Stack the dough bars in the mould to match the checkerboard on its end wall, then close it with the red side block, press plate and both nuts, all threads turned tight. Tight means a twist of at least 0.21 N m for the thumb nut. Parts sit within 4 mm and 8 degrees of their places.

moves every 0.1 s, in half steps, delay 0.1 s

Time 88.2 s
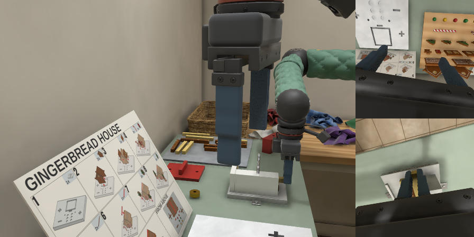C515 R578603462500600500473500404012e624531578 L520529334500600500456500410110e612497250

hold
R503496503
hold
hold
hold
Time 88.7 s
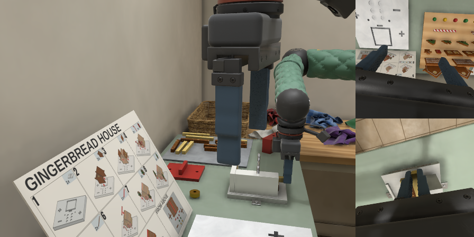C515 R578603462500600500473500404012e624531579 L520529334500600500456500410110e612497250

R496504499
R491510495
R491510495
R493506496
R496502499
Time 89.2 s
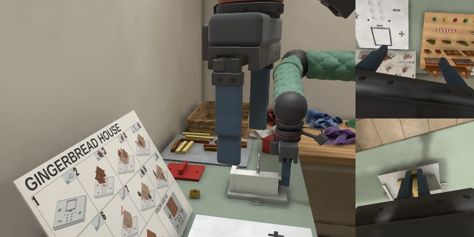C515 R576605461500600500473500404012e622533577 L520530334500600500456500410110e612497250

R500500500499498502510
R502498501
hold
hold
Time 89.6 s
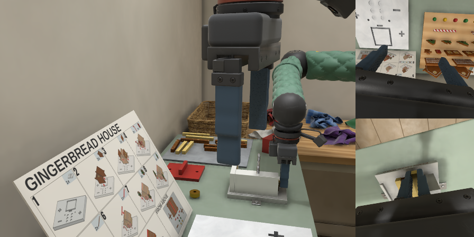C515 R576606461500600500474500403022e622533577 L520529334500600500456500410110e612497250

hold
hold
hold
R502476501
R502452501
